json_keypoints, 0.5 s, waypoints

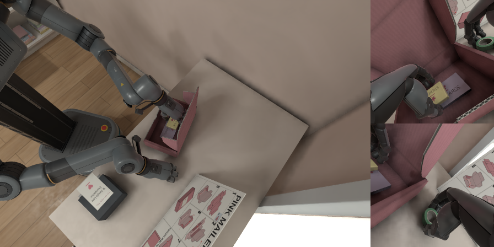R 695 -130 17, 1 0 -100, 100 9 1, 39, tips 17 19 123, 26 74 125, 6 75 125, -15 69 121. L 678 82 34, 2 0 -100, -99 13 -2, 56, tips 17 -10 123, 27 -83 125, 6 -83 125, -16 -83 121. Base. Camera 805 -254 878, -9 37 -92, 97 25 1
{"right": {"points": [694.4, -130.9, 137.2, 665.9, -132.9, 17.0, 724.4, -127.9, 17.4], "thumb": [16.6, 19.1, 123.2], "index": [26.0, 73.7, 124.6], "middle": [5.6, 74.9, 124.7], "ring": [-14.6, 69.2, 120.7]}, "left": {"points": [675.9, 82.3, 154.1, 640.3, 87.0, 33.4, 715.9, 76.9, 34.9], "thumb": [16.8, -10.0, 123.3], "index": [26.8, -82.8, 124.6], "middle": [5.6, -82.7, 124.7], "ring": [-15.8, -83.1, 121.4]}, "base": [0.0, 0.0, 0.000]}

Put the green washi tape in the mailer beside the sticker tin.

{"right": {"points": [694.3, -131.6, 136.7, 673.5, -132.9, 16.5, 716.8, -129.2, 16.8], "thumb": [17.7, 30.4, 121.4], "index": [25.0, 66.6, 123.5], "middle": [5.6, 69.8, 123.6], "ring": [-14.6, 66.6, 120.7]}, "left": {"points": [654.5, 86.1, 224.1, 618.5, 91.6, 103.6, 693.9, 81.6, 104.7], "thumb": [16.9, -10.9, 123.3], "index": [27.2, -83.0, 124.6], "middle": [5.6, -82.7, 124.8], "ring": [-15.7, -82.8, 121.4]}, "base": [-0.1, 0.0, 0.001]}
